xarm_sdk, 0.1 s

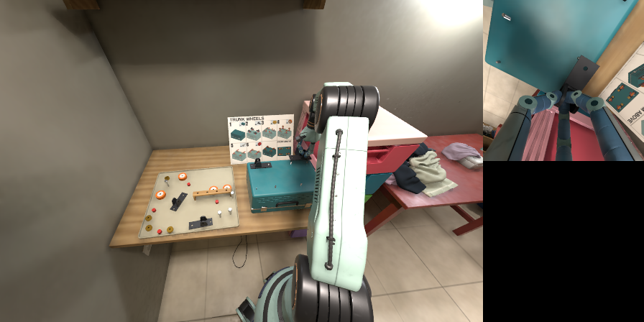R 333 -468 220, -7 5 -100, 83 -55 -9, 0, tips 0 -10 147, 6 4 146, -5 4 146. Base. Camera 38 160 757, 58 -44 -69, -60 -80 0
arm.set_servo_cartesian([333.1, -468.1, 220.0, -174.9, 0.1, 56.6])
arm.set_gripper_position(2)
arm.move_thumb(0.0, -10.4, 146.6)
arm.move_index(5.8, 4.2, 146.3)
arm.move_middle(-5.3, 4.3, 146.4)
base.move(0.0, 0.0, 0.0)

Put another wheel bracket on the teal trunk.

arm.set_servo_cartesian([329.7, -464.3, 218.0, -174.9, 0.0, 56.7])
arm.set_gripper_position(40)
arm.move_thumb(0.0, 5.2, 138.0)
arm.move_index(-11.5, -7.3, 133.1)
arm.move_middle(13.3, -7.5, 133.0)
